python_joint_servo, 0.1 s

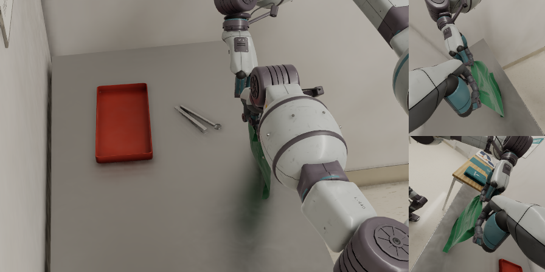R joints 0 109 47 118 136 -64 -49, 571 -272 176, 2 3 -100, 13 99 3, 0, tips 24 51 133, 28 66 135, 9 56 79. L joints 138 32 -84 117 103 -58 5, 569 -120 176, 1 -3 -100, -15 99 -3, 0, tips 24 -50 133, 28 -67 135, 9 -56 78. Torso joints 309. Base. Camera 873 1093 1135, -11 -78 -61, -99 15 -1
right.servo_j([-0.007, 1.900, 0.826, 2.052, 2.371, -1.115, -0.848])
right.gripper.move(0.000)
right.move_thumb(0.024, 0.051, 0.133)
right.move_index(0.028, 0.066, 0.135)
right.move_middle(0.009, 0.056, 0.079)
left.servo_j([2.411, 0.565, -1.469, 2.036, 1.790, -1.009, 0.090])
left.gripper.move(0.000)
left.move_thumb(0.024, -0.050, 0.133)
left.move_index(0.028, -0.067, 0.135)
left.move_middle(0.009, -0.056, 0.078)
torso.move(0.309)
base.move(0.000, 0.000, 0.000)

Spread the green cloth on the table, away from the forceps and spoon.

right.servo_j([0.080, 1.854, 0.841, 2.099, 2.373, -1.176, -0.750])
right.move_thumb(0.026, 0.060, 0.128)
right.move_index(0.030, 0.057, 0.130)
left.servo_j([2.474, 0.568, -1.446, 2.079, 1.823, -1.026, 0.177])
left.move_thumb(0.026, -0.059, 0.128)
left.move_index(0.030, -0.058, 0.130)
torso.move(0.311)
